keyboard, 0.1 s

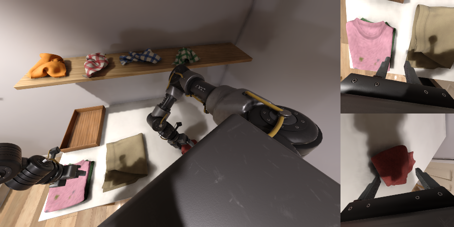R 100 688 272, 59 79 -14, 77 -61 -17, 96. L -429 588 101, -2 99 14, 99 0 15, 40. Base. Head -38 52. Camera 1522, 0 79 62, 100 0 0

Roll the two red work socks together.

R> f2 x6
